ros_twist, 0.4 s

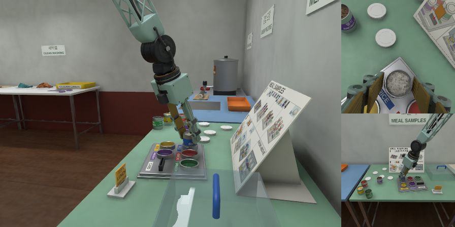R 802 283 924, 36 13 -92, 35 -94 0, 61. Base. Camera 493 -476 1205, 29 93 -23, 95 -30 -2

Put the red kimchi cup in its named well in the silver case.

twist: {linear: {x: 0.001, y: 0.000, z: 0.017}, angular: {x: 0.00, y: 0.00, z: 0.00}}
gripper: {position: 0.062}
cmd_vel: {linear: {x: 0.000, y: 0.000}, angular: {z: 0.000}}
